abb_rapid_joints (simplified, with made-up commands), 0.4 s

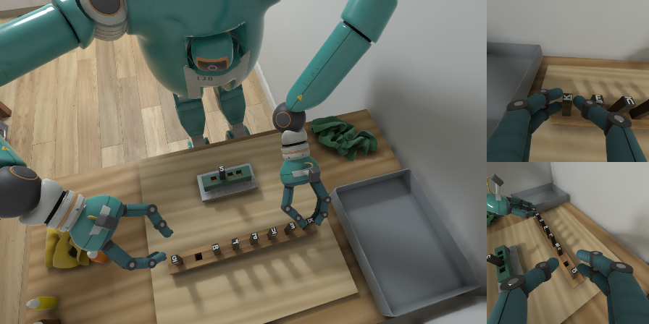R joints 74 86 -49 96 -59 49 -126, 585 -259 1034, 44 63 -64, 82 -58 -1, 26, tips 0 -22 146, 12 21 146, -12 21 146. L joints 133 35 -131 107 33 -52 -138, 627 53 943, 83 -7 -55, -9 -100 0, 16, tips 0 17 145, 12 -16 146, -12 -17 146. Torso joints 444. Base. Camera 722 -161 1551, -42 18 -89, 36 93 3
T_ROB_R: MoveAbsJ [73.7,86.3,-49.4,96.1,-58.6,48.8,-125.7], v10, fine, tool0;
T_ROB_R: g_MoveTo 25.9;
T_ROB_R: Set_thumb [0.0,-22.1,145.6];
T_ROB_R: Set_index [11.5,20.8,146.5];
T_ROB_R: Set_middle [-11.5,21.0,146.2];
T_ROB_L: MoveAbsJ [133.5,35.4,-131.1,106.7,33.0,-51.8,-137.6], v10, fine, tool0;
T_ROB_L: g_MoveTo 15.6;
T_ROB_L: Set_thumb [0.0,16.6,144.9];
T_ROB_L: Set_index [11.5,-15.6,146.0];
T_ROB_L: Set_middle [-11.5,-16.6,146.0];
Set_torso [443.9];
Set_base [0.0,0.0,0.0];

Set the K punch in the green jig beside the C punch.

T_ROB_R: MoveAbsJ [73.6,86.2,-49.4,96.1,-58.6,48.7,-125.8], v10, fine, tool0;
T_ROB_R: g_MoveTo 26.1;
T_ROB_R: Set_thumb [0.0,-22.4,145.0];
T_ROB_R: Set_index [11.5,20.9,146.4];
T_ROB_R: Set_middle [-11.5,21.1,146.2];
T_ROB_L: MoveAbsJ [132.8,35.1,-131.1,106.5,32.4,-52.1,-137.2], v20, fine, tool0;
T_ROB_L: g_MoveTo 13.4;
T_ROB_L: Set_thumb [0.0,13.9,145.4];
T_ROB_L: Set_index [11.5,-12.9,146.4];
T_ROB_L: Set_middle [-11.5,-13.4,146.6];
